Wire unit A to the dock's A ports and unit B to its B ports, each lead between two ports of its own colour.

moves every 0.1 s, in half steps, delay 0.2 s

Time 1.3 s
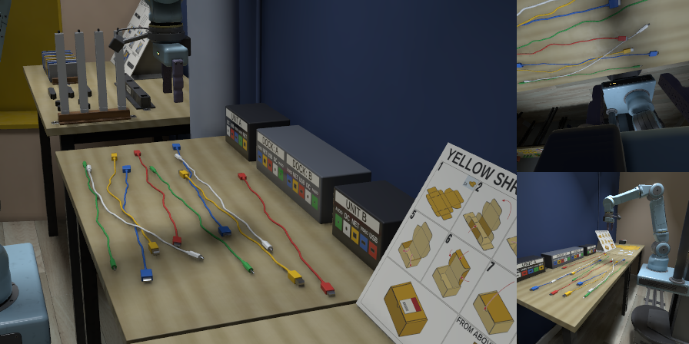C519 R454584608500600500536500407072e394516556

hold
B500504500
B500515500
B500529500
B500542499
B500552499
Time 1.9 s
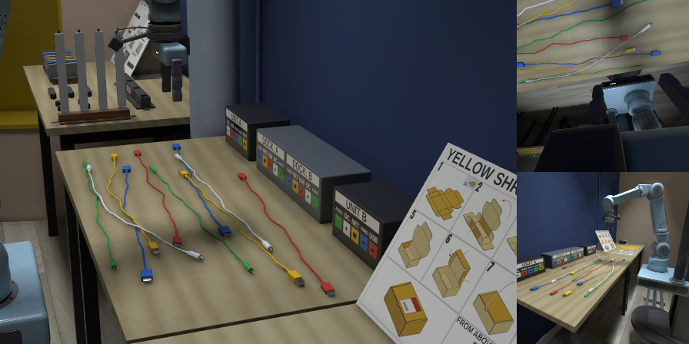C519 R452584616500600500536500407072e392516562

B500557499
B500557500
B500554500
B500547500
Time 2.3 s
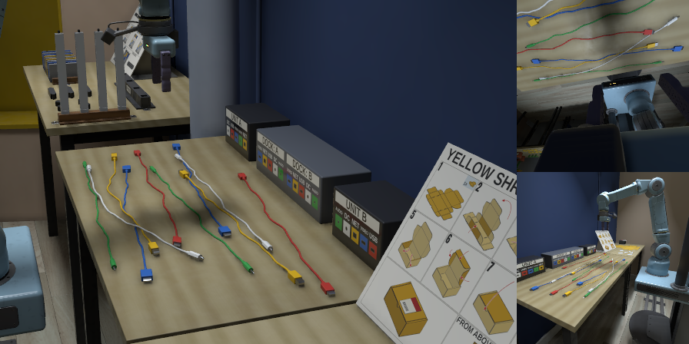C519 R444584635500600500536500407072e384516584

B500536499
B500522499
B500508500
hold
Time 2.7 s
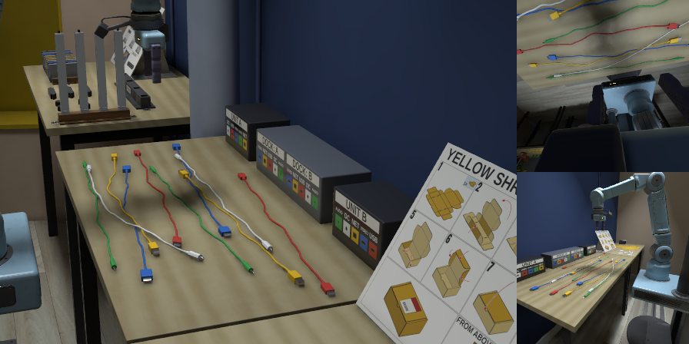C519 R438584651500600500535500407072e378516599

hold
hold
hold
R501502503500498500500
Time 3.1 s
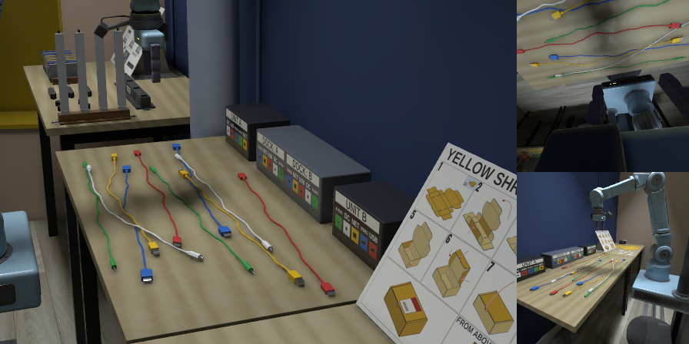C519 R439584651500600500536500407072e378516599

R501510513501492498500
R502520526501482498493
R503530541502474497500
R504538551503468495491
R503542556502464494500
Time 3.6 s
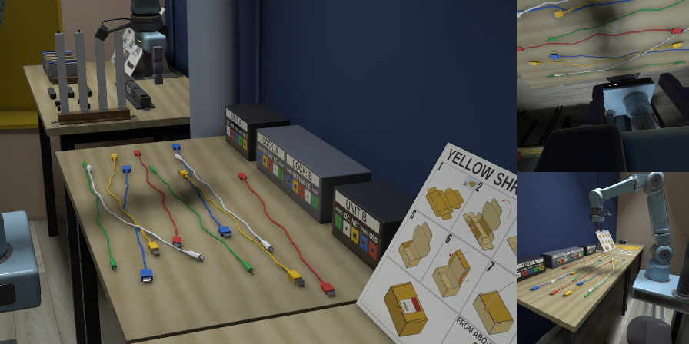C519 R439588656501600501547500412065e380517602

R504542554503464495496
R505542557503462495500
R505542557503462495496
R502544557505464496500
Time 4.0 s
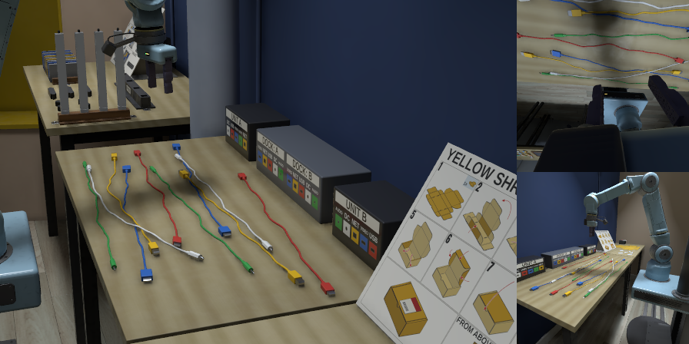C519 R440597668504600504569500428057e386520609

R503542556505464496496
R504540554505464496500
R503542556507464497495
R503544556507464497500
